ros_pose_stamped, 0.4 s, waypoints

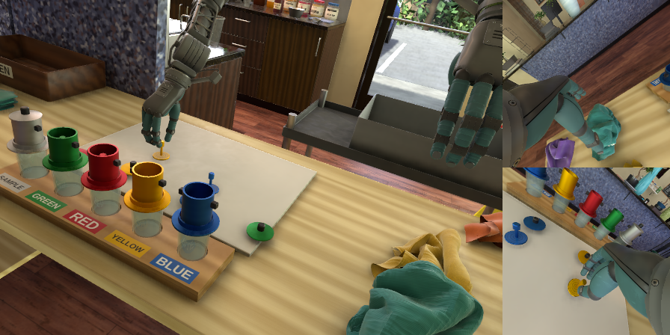R 425 -354 60, 0 -1 -100, 99 -11 0, 22, tips 15 29 124, 23 65 126, 6 65 125, -10 40 66. L 596 207 323, 0 0 -100, -100 0 0, 96, tips 15 12 123, 21 -106 124, 4 -106 125, -13 -107 122. Camera 1085 153 471, -81 -32 -49, -44 88 15
right_pose: {position: {x: 0.4245, y: -0.3545, z: 0.0598}, orientation: {x: 0.745, y: 0.667, z: -0.004, w: 0.001}}
right_gripper: {position: 0.0217}
right_thumb: {thumb_x: 0.0151, thumb_y: 0.0286, thumb_z: 0.1244}
right_index: {index_x: 0.0233, index_y: 0.0651, index_z: 0.1255}
right_middle: {middle_x: 0.0060, middle_y: 0.0654, middle_z: 0.1254}
right_ring: {ring_x: -0.0099, ring_y: 0.0403, ring_z: 0.0659}
left_pose: {position: {x: 0.5960, y: 0.2066, z: 0.3232}, orientation: {x: 0.707, y: -0.707, z: 0.000, w: 0.000}}
left_gripper: {position: 0.0960}
left_thumb: {thumb_x: 0.0151, thumb_y: 0.0120, thumb_z: 0.1231}
left_index: {index_x: 0.0211, index_y: -0.1057, index_z: 0.1242}
left_middle: {middle_x: 0.0040, middle_y: -0.1062, middle_z: 0.1253}
left_ring: {ring_x: -0.0125, ring_y: -0.1069, ring_z: 0.1216}

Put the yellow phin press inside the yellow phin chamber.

right_pose: {position: {x: 0.4245, y: -0.3548, z: 0.0567}, orientation: {x: 0.745, y: 0.667, z: -0.004, w: 0.001}}
right_gripper: {position: 0.0156}
right_thumb: {thumb_x: 0.0151, thumb_y: 0.0334, thumb_z: 0.1244}
right_index: {index_x: 0.0233, index_y: 0.0601, index_z: 0.1255}
right_middle: {middle_x: 0.0060, middle_y: 0.0604, middle_z: 0.1254}
right_ring: {ring_x: -0.0099, ring_y: 0.0403, ring_z: 0.0661}
left_pose: {position: {x: 0.5961, y: 0.2065, z: 0.3235}, orientation: {x: 0.707, y: -0.707, z: -0.001, w: 0.001}}
